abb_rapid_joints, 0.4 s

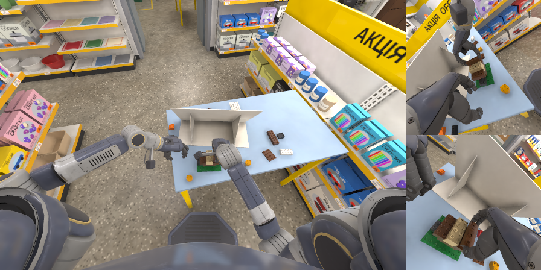R joints -10 -1 -19 104 -16 -70 27, 427 -63 867, 1 1 -100, 100 4 1, 57, tips 15 10 125, 24 83 125, 6 83 125, -10 43 56, -22 42 51. L joints 64 61 -109 102 76 -47 -33, 400 119 893, 0 0 -100, -34 94 0, 42, tips 15 -18 124, 23 -75 125, 6 -76 125, -10 -40 66, -22 -39 59. Torso joints 663. Base. Head 0 56. Camera 104 1 1513, 56 0 -83, 0 -100 0
T_ROB_R: MoveAbsJ [-9.8,-0.7,-18.5,104.2,-16.3,-69.6,27.1], vmax, fine, tool0;
T_ROB_R: g_MoveTo 57.4;
T_ROB_R: Set_thumb [14.9,10.3,124.5];
T_ROB_R: Set_index [23.8,82.5,125.1];
T_ROB_R: Set_middle [6.2,82.8,125.1];
T_ROB_R: Set_ring [-9.8,42.9,56.4];
T_ROB_R: Set_little [-21.9,42.0,50.9];
T_ROB_L: MoveAbsJ [64.0,60.7,-109.0,102.0,76.5,-46.9,-33.1], vmax, fine, tool0;
T_ROB_L: g_MoveTo 42.3;
T_ROB_L: Set_thumb [14.9,-18.1,124.2];
T_ROB_L: Set_index [23.5,-75.0,125.2];
T_ROB_L: Set_middle [6.3,-75.9,124.7];
T_ROB_L: Set_ring [-10.1,-40.1,65.8];
T_ROB_L: Set_little [-21.7,-39.2,59.2];
Set_torso [663.4];
Set_base [0.0,0.0,0.0];
Set_head [0.1,56.0];

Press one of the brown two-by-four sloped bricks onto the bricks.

T_ROB_R: MoveAbsJ [-10.0,-1.4,-18.7,101.5,-17.2,-66.5,28.6], vmax, fine, tool0;
T_ROB_R: g_MoveTo 42.6;
T_ROB_R: Set_thumb [17.9,49.0,114.5];
T_ROB_R: Set_index [22.9,61.5,122.1];
T_ROB_R: Set_middle [6.1,63.7,120.0];
T_ROB_R: Set_ring [-10.1,42.5,56.0];
T_ROB_R: Set_little [-21.4,41.6,51.2];
T_ROB_L: g_MoveTo 42.2;
T_ROB_L: Set_thumb [14.9,-17.5,124.2];
T_ROB_L: Set_index [23.4,-75.1,125.2];
T_ROB_L: Set_middle [6.2,-75.7,124.6];
T_ROB_L: Set_ring [-10.2,-40.3,65.7];
T_ROB_L: Set_little [-21.0,-39.0,58.4];
